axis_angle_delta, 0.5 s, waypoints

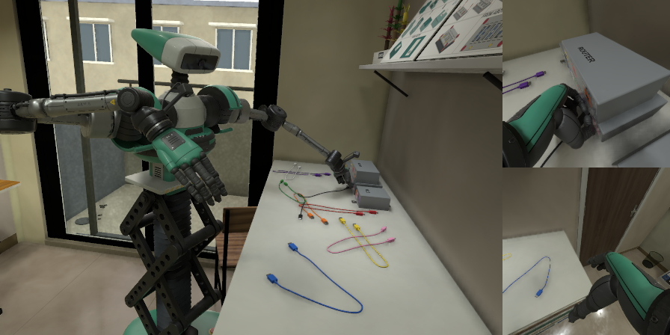R 415 -336 321, 15 44 -88, 94 -34 0, 96, tips 15 -12 123, 21 106 124, 4 106 125, -13 107 122, -28 104 102. L 454 734 19, 47 16 -87, 33 -94 1, 2, tips 20 -35 106, 18 -59 108, 6 -45 63, -10 -43 56, -22 -42 51. Base. Camera 852 -860 568, -50 81 -29, 84 54 5

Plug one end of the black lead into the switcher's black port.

right position: 0.0 0.0 0.0
left position: 0.0 0.0 -0.1; rotation: 0.41 -0.06 -0.91 0.3; gripper: 0.0; thumb: -0.1 -0.2 -0.1; index: 0.0 0.4 -0.3; middle: 0.0 0.0 0.1; ring: 0.0 0.0 0.0; little: 0.0 0.0 0.1
base: 0.0 0.0 0.0
